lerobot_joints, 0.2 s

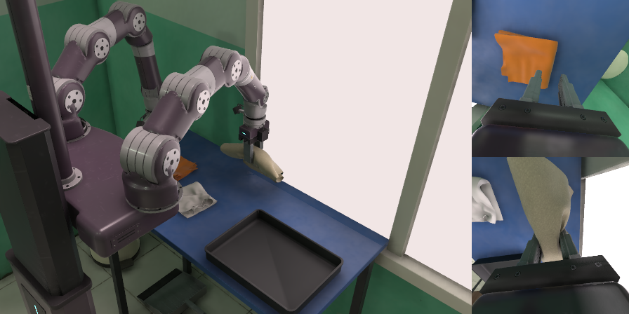R joints -15 61 13 63 0 43 104, 555 -55 122, -1 0 -100, 100 3 -1, 36. L joints 14 53 18 99 19 12 -26, 426 263 67, 1 -6 -100, -10 99 -6, 35. Torso joints 811. Base. Camera -444 -913 1041, 60 56 -58, 69 -72 1
{"right_j1.pos": -15.1, "right_j2.pos": 60.9, "right_j3.pos": 13.5, "right_j4.pos": 62.6, "right_j5.pos": -0.1, "right_j6.pos": 43.2, "right_j7.pos": 103.7, "right_grip.pos": 38, "left_j1.pos": 13.6, "left_j2.pos": 52.6, "left_j3.pos": 17.9, "left_j4.pos": 98.7, "left_j5.pos": 18.5, "left_j6.pos": 11.7, "left_j7.pos": -26.2, "left_grip.pos": 37, "t1.pos": 810.8, "forward.pos": 0.0, "left.pos": 0.0, "turn_left.pos": 0.0}

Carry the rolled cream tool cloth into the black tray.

{"right_j1.pos": -15.1, "right_j2.pos": 60.6, "right_j3.pos": 13.4, "right_j4.pos": 62.7, "right_j5.pos": -0.1, "right_j6.pos": 43.5, "right_j7.pos": 103.7, "right_grip.pos": 33, "left_j1.pos": 13.6, "left_j2.pos": 52.6, "left_j3.pos": 17.9, "left_j4.pos": 98.7, "left_j5.pos": 18.6, "left_j6.pos": 11.6, "left_j7.pos": -26.2, "left_grip.pos": 37, "t1.pos": 810.9, "forward.pos": 0.0, "left.pos": 0.1, "turn_left.pos": 0.0}
